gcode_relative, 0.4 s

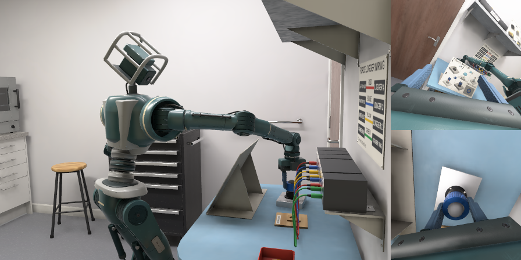R 560 -452 84, 0 0 -100, 84 -55 1, 53. L 406 259 392, 46 -89 -7, -81 -45 36, 110. Base. Camera -671 -1395 528, 59 80 -12, 80 -60 -3

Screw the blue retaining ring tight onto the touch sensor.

T1 G91 G1 X0.1 Y-0.2 Z-0.3 A0.5 B-0.3 C-45.8 S43.2
